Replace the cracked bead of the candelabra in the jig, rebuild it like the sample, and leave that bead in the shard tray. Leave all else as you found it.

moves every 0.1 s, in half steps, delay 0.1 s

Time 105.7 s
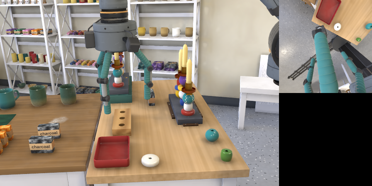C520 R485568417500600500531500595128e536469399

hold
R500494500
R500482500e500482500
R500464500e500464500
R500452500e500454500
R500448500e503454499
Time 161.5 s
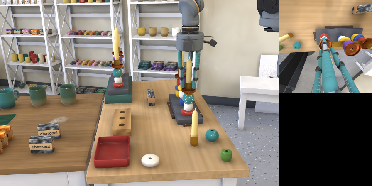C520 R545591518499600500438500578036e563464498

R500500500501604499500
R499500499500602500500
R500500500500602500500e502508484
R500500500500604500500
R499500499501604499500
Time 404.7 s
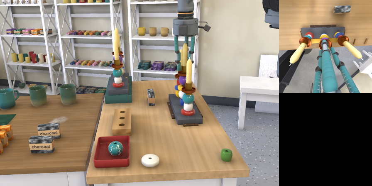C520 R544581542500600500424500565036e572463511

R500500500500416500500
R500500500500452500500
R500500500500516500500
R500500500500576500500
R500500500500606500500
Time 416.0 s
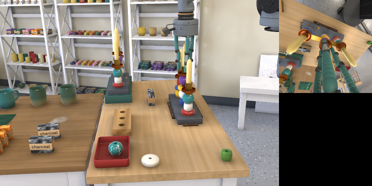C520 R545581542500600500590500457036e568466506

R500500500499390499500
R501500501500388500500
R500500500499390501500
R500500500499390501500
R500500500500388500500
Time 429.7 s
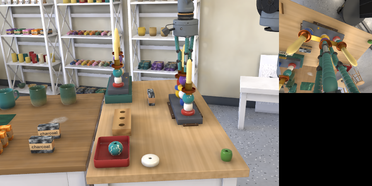C520 R545581542500600500589500454026e568466506

R500500500500502500515
hold
hold
hold
hold
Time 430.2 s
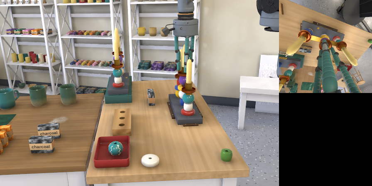C520 R545581541500600500588500453037e568466506

hold
R500484500
R500464500
R499440499
R499424499
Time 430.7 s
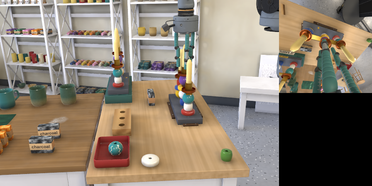C520 R545576542500600500588500453041e569464504

R499416499
R501414499
R501414499
R501418499499494499540
R508432500499460499540
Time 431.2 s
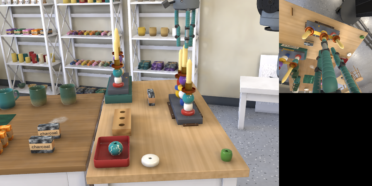C520 R544553541500600501588501453041e575455497

R520448500497422500540
R541468502497402500540e533482494
R562484504500398500540
R576502502500400500540
R585514502499400499540
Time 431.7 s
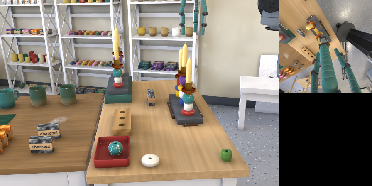C520 R555543542500600501596500527076e583449494

R588520505499398499540
R582522505499400499538
R571520502499400499500
R559516501500400500500
R549514503500400500500
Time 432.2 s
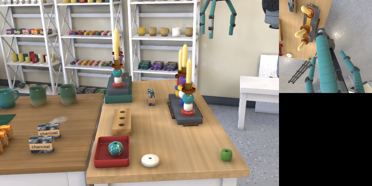C520 R576548542500600501535499594121e596445495

R541510502499400499500
R530506502499400499500
R518502502500406500500
R508500500500440500500
hold
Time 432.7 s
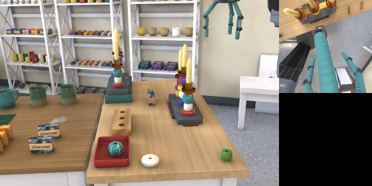C520 R584550543500600501450499587128e605443497

R499500499
hold
hold
hold
hold
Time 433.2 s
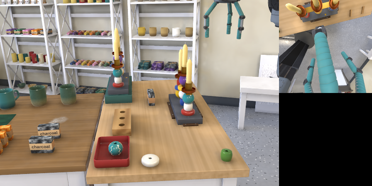C520 R584550543500600500447500585128e605443497

hold
hold
hold
hold
hold
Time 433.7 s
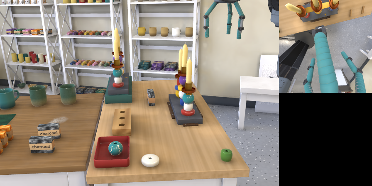C520 R584550543500600500447500585128e605443497

done
